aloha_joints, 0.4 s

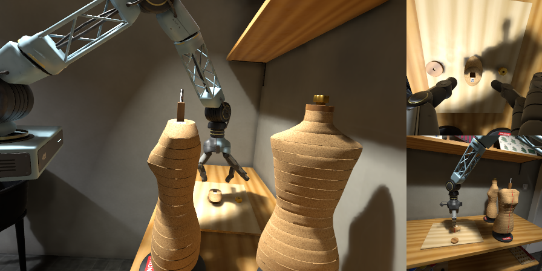R joints 12 46 22 100 -30 37 52, 753 45 116, 5 -3 -100, 91 -42 5, 75, tips 0 -50 176, 30 123 159, 0 48 178, -30 123 159. Torso joints 529. Camera 329 -735 449, 40 90 -17, 92 -40 7
[0.204, 0.801, 0.384, 1.752, -0.520, 0.646, 0.916, 0.50, 0.000, -0.050, 0.176, 0.030, 0.123, 0.159, 0.000, 0.048, 0.178, -0.030, 0.123, 0.159, 0.529]

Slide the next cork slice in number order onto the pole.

[0.174, 0.865, 0.336, 1.746, -0.539, 0.578, 0.943, 0.45, 0.000, -0.046, 0.176, 0.030, 0.125, 0.157, 0.000, 0.044, 0.178, -0.030, 0.125, 0.157, 0.529]
